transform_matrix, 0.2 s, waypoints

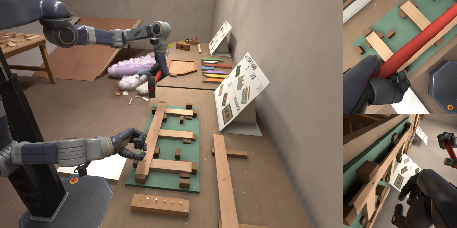R 502 -125 98, 90 8 -44, -9 100 1, 0, tips 18 35 106, 18 58 108, 7 43 74, -10 40 66, -21 39 60. L 441 257 180, -62 -11 -77, -78 21 59, 0, tips 35 -65 102, 21 -42 64, 6 -40 63, -10 -37 60, -22 -34 57. Base. Camera 616 -606 573, -7 83 -55, 99 10 3
right matrix: -0.437 -0.087 0.895 0.502 -0.029 0.996 0.083 -0.125 -0.899 0.010 -0.438 0.098; gripper: 0.000; thumb: 0.018 0.035 0.106; index: 0.018 0.058 0.108; middle: 0.007 0.043 0.074; ring: -0.010 0.040 0.066; little: -0.021 0.039 0.060
left matrix: -0.096 -0.777 -0.622 0.441 -0.971 0.210 -0.111 0.257 0.217 0.594 -0.775 0.180; gripper: 0.000; thumb: 0.035 -0.065 0.102; index: 0.021 -0.042 0.064; middle: 0.006 -0.040 0.063; ring: -0.010 -0.037 0.060; little: -0.022 -0.034 0.057
base: 0.000 0.000 0.000

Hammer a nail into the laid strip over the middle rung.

right matrix: -0.441 -0.082 0.894 0.512 -0.030 0.997 0.077 -0.223 -0.897 0.007 -0.442 0.091; thumb: 0.018 0.036 0.106; ring: -0.010 0.040 0.065
left matrix: -0.098 -0.784 -0.613 0.441 -0.968 0.219 -0.125 0.258 0.233 0.581 -0.780 0.181; thumb: 0.035 -0.066 0.102; index: 0.021 -0.044 0.059; middle: 0.006 -0.042 0.060; ring: -0.010 -0.044 0.052; little: -0.022 -0.041 0.048
